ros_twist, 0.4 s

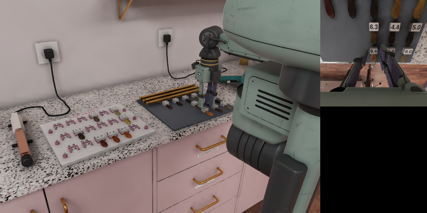R 623 -243 48, -1 1 -100, -5 -100 0, 32. Base. Camera 0 416 476, 73 -52 -45, -58 -82 1

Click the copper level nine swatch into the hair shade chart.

twist: {linear: {x: 0.000, y: -0.001, z: -0.025}, angular: {x: 0.00, y: 0.00, z: -0.02}}
gripper: {position: 0.032}
cmd_vel: {linear: {x: 0.000, y: 0.000}, angular: {z: 0.000}}
